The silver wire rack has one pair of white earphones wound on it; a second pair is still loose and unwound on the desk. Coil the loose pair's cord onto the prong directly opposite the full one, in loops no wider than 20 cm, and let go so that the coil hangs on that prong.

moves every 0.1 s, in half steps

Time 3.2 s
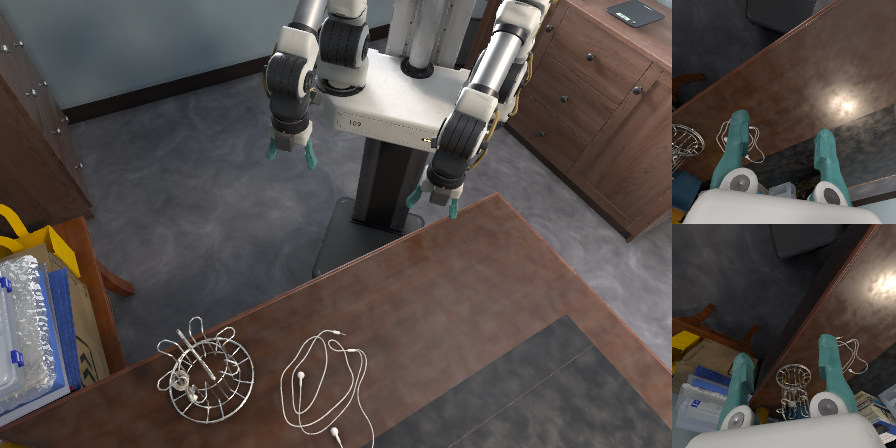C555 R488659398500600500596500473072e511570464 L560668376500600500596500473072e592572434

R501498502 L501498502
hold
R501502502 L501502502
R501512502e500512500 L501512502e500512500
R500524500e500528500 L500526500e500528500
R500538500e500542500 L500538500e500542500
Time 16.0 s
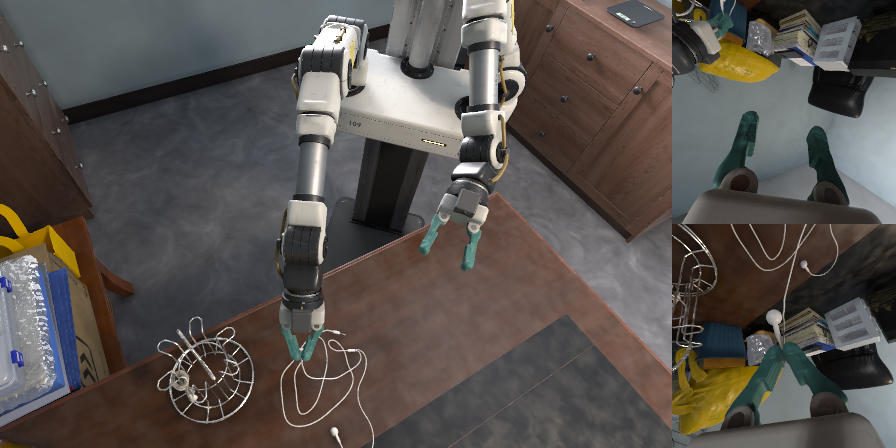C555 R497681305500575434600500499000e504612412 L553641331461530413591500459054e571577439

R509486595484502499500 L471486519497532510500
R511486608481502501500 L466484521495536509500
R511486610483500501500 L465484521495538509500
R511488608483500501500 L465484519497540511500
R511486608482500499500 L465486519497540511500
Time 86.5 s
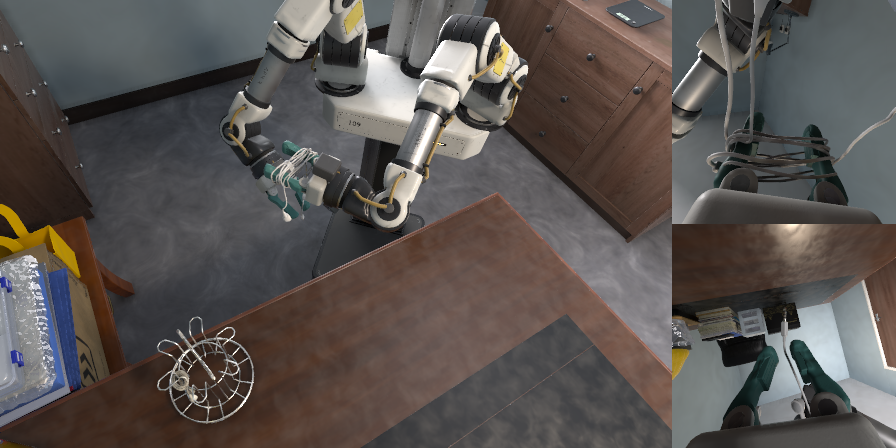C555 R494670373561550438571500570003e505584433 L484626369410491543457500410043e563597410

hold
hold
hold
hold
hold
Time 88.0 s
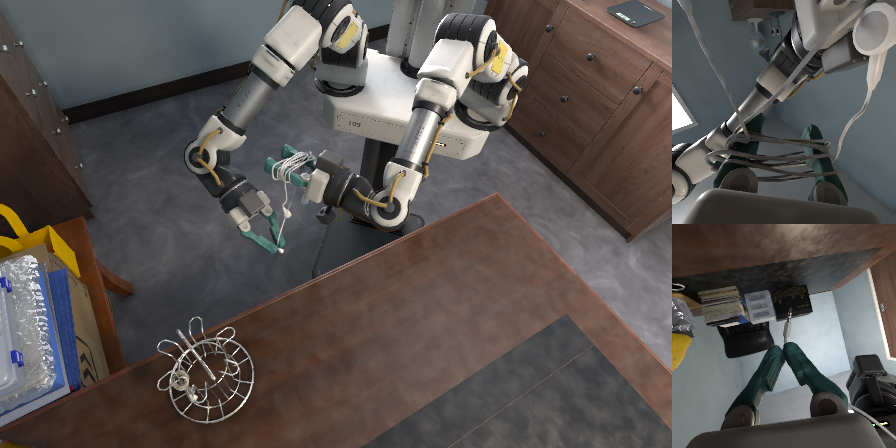C555 R484658343563545437571499570000e501594424 L484626369410492543463464414043e562597412

R480406454 L502500501471498514500
R485398468499500502500 L502498501473498513500
R493394481501500504500 L503496503478498512500
R501392498505500506500 L503496503488498507500
R507396511508502509500
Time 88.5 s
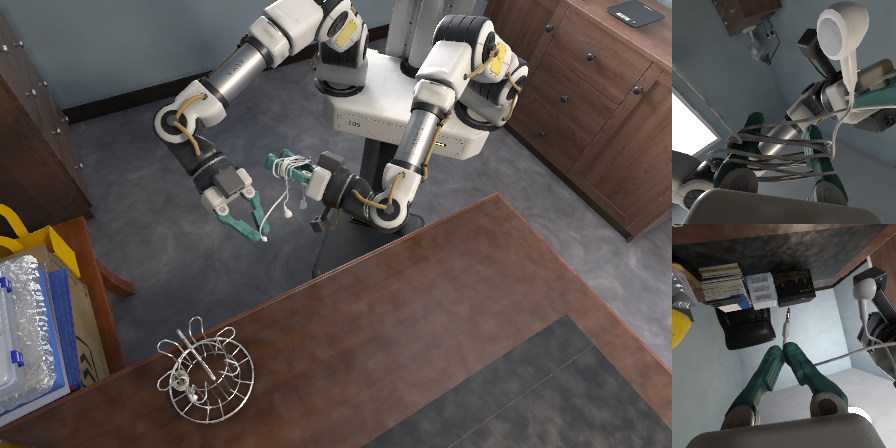C555 R481633336562547437571500570000e500591426 L484626369410491543469443424043e561597412

R513400527511500512500 L503498503498500499500
R516406538514500515500
R515416553518500518500
R518432564519500520500
R520452573519500520500
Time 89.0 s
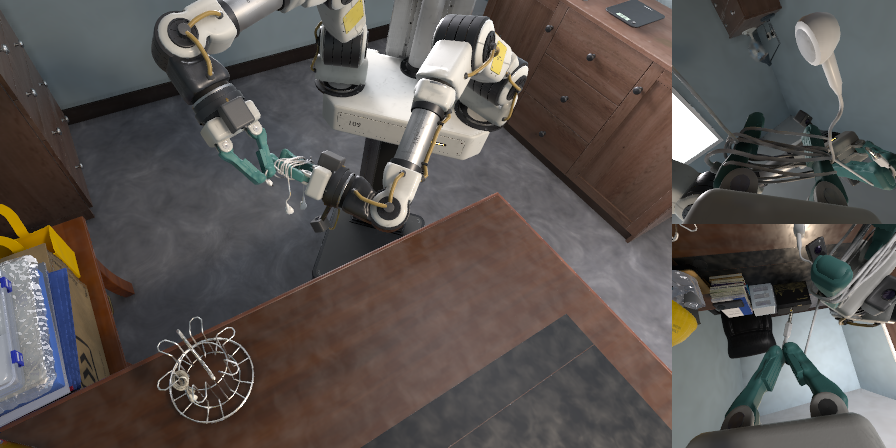C555 R484611346554563444572500570000e507581436 L484626369410492543469443424043e561597412

R522470580518500518500
R526486579515498513500
R532498574510498507500
R535512565505498504500
R536520559
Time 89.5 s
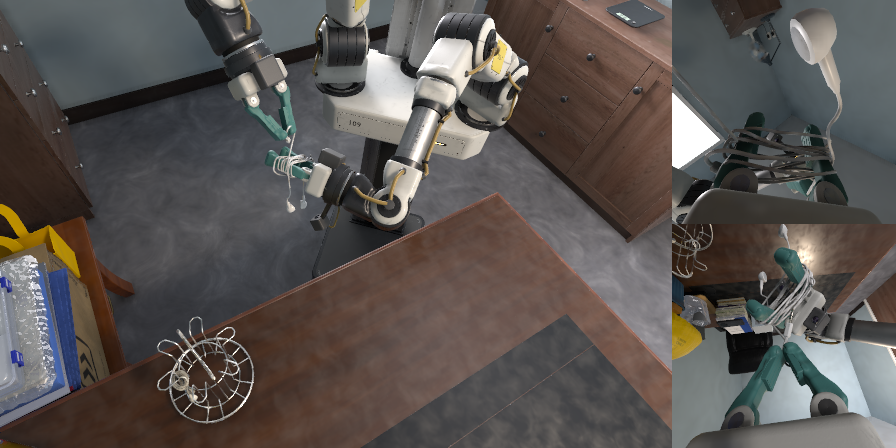C555 R490610364546574451572501569000e512572455 L484625369410492543469441425042e562597412

R534526552
R532530545
R530536538
R528536533503494497517
R522524525
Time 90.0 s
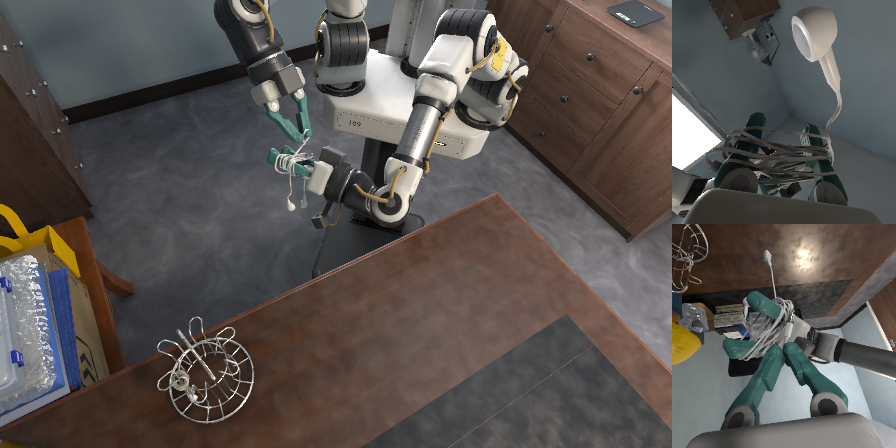C555 R495619372545574449573502568000e511570466 L484626371410492543470440426040e562596413

hold
hold
R517500520505492497500
R506498508
R503500503
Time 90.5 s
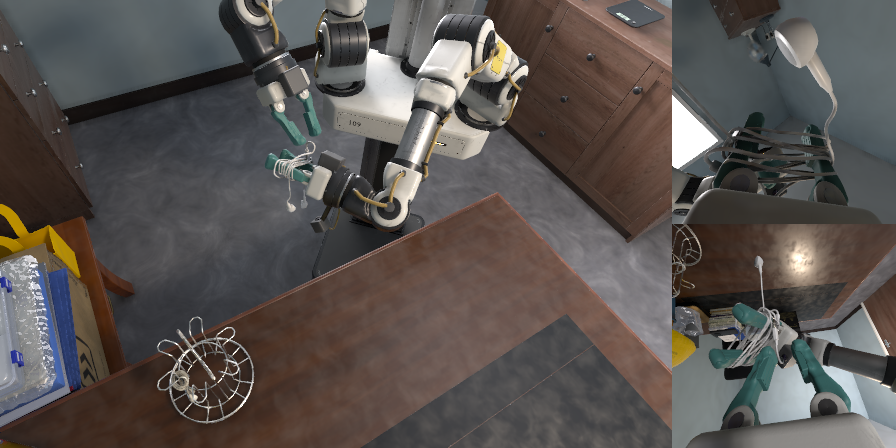C555 R497620374547574452572500570017e510570468 L484626369410492543470442424043e561597412

R500498508
R495494515500500500503
R490490526
R485488537500500500516
R479486550
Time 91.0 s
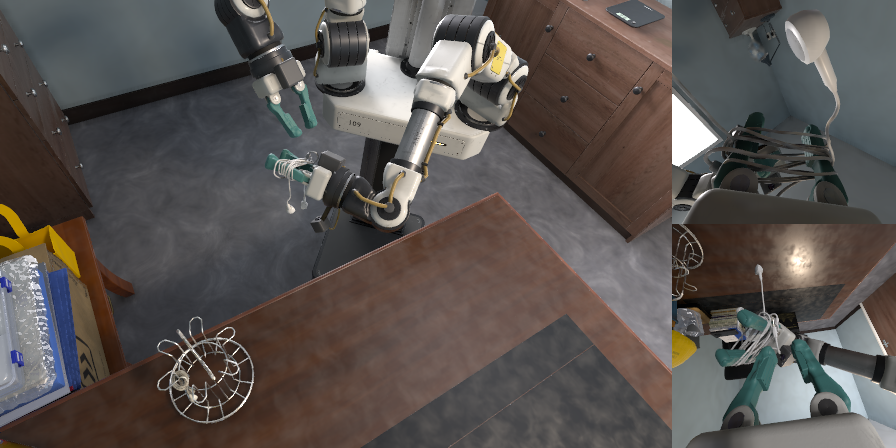C555 R495619379547574452572500570017e509570472 L484626369410492543469443424043e561598412

R476486558500500500523
R479488550
R484492539
R494496521
R500498508
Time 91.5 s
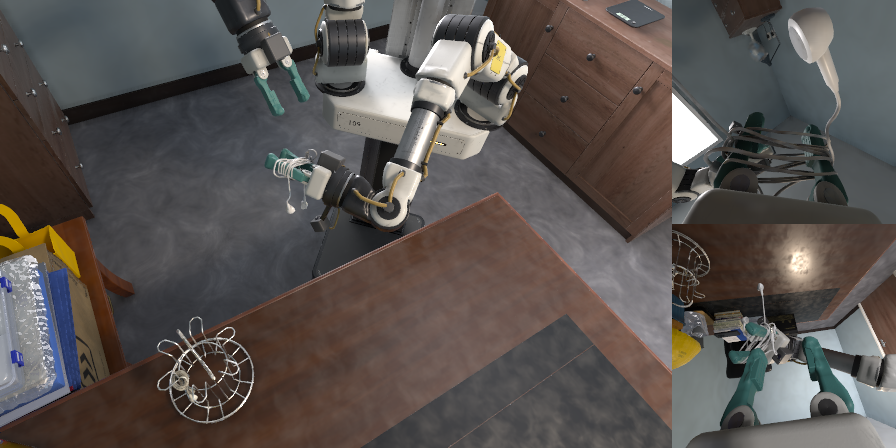C555 R490617390547574452572500570040e507570481 L484626369410492543469443424043e561598412

hold
hold
hold
hold
hold
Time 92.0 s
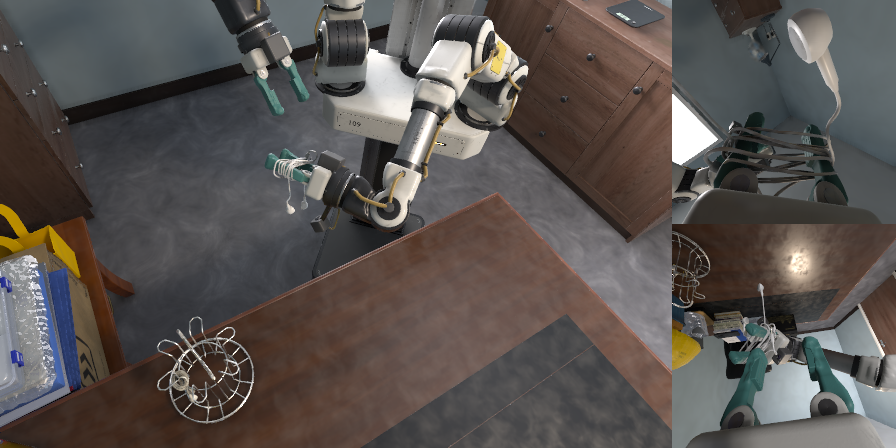C555 R490617390547574452572500570040e507570481 L484626369410492543469443424043e561598412

Re512498487
Re520496481
Re522496482
hold
Re515498484
